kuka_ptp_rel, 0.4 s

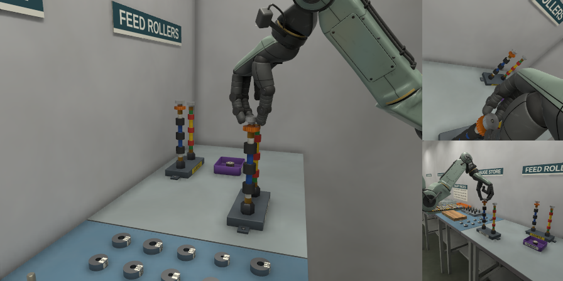R joints 7 19 117 -33 -110 38, 581 -157 243, 0 0 -100, 44 -90 1, 19, tips 12 35 147, 33 72 150, 6 75 150, -13 51 67. Torso joints 710. Base. Camera 724 454 338, -9 -97 -23, -100 9 2

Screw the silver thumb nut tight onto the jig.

PTP_REL {A1 6.38, A2 -3.08, A3 4.97, A4 17.49, A5 6.86, A6 -21.14}
GRIP(27.7)
SET_thumb({thumb_x 0.8, thumb_y -5.6, thumb_z -0.3})
SET_index({index_x -0.2, index_y 6.8, index_z -0.1})
SET_middle({middle_x 0.7, middle_y 6.4, middle_z -0.7})
SET_ring({ring_x 0.0, ring_y -0.5, ring_z 2.0})
